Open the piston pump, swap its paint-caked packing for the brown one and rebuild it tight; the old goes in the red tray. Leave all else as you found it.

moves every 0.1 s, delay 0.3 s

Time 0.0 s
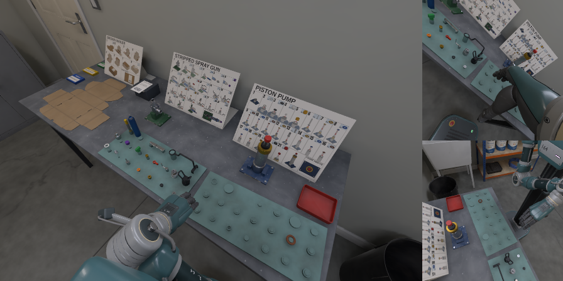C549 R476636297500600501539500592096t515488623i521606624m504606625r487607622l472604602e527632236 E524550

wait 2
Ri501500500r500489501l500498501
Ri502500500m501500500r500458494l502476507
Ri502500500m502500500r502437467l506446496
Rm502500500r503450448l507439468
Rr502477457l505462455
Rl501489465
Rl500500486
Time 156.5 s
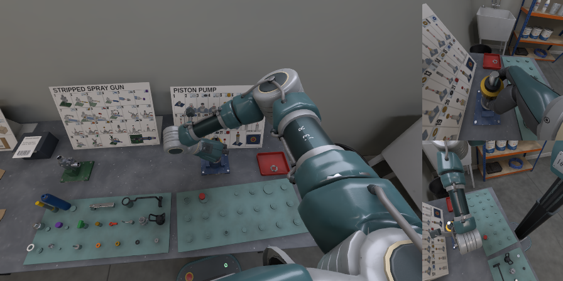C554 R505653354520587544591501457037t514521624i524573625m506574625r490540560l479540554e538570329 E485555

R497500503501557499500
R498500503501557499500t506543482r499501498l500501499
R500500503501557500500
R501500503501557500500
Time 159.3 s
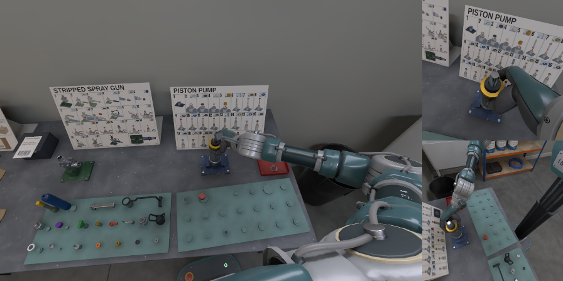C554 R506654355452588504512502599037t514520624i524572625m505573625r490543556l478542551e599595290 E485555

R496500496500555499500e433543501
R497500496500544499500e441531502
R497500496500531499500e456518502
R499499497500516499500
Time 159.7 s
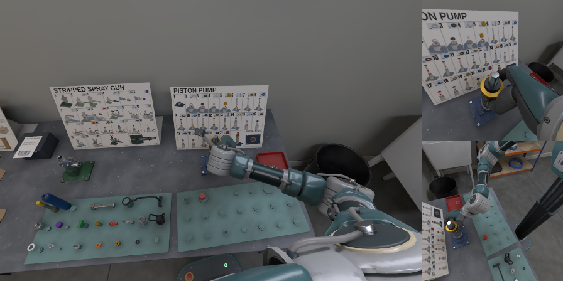C554 R506654355470587538580502560037t514520624i524572625m505573625r490543556l478542551e577615288 E485555

hold
hold
Rt504540485i498480494m500481493
Rt502519496i499491498m500491498
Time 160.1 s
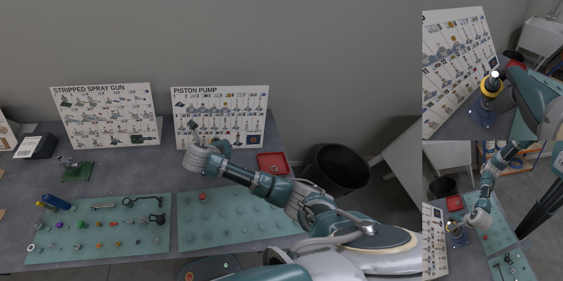C554 R506654354482588545594502534037t514520624i524572625m505573625r490543556l478542551e566620287 E485555

Rt499500500i499500500m499500500
Rt500499500i499501500m500501500
Rt500499500i500502500m500502500
Ri500502500m500503500
R498500499t499498499i500504500m500504500
Rt499494499i500507500m500507500r500498504l501498503
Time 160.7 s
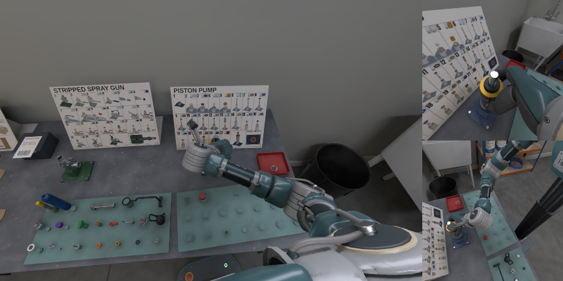C554 R506654354482588545594501534042t515516625i524573625m505574625r490543556l478542551e565620288 E485555

Rt500495500i500505500m501504500l501497504
R499499499500500500500t500498500i500502500r500498507l500499504
Rt501502500r500500504l500499502
R500500499500491500500r500500502l500500502
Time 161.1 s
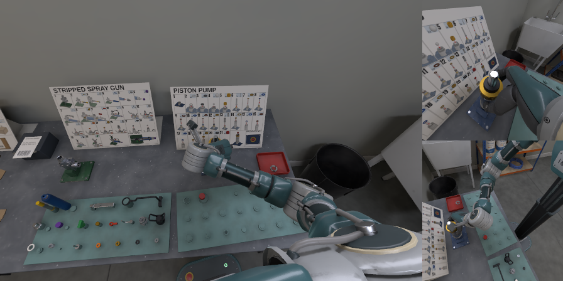C554 R506654354482588545594501534054t514512624i524580625m505580625r490541559l479540553e565620288 E485555

R501500500500478500500r500500502
R503500501500463500500l500500502e551476500
R503499502500451501500r500500502
R503499503499444501500r500500502l500500502
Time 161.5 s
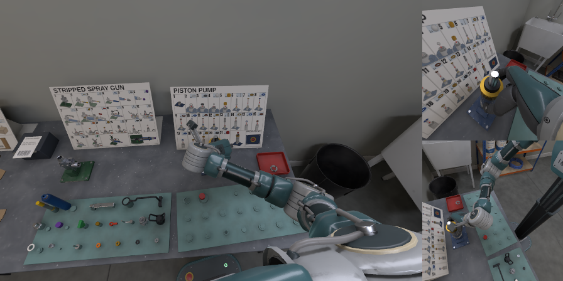C554 R506654354479588543590501543052t515513624i524580625m506580625r490541562l478540556e571618287 E485555

R501499502499442500500e555445507
R500498502500449501500
R500498502500459501500l501500501
R499498502499465501500
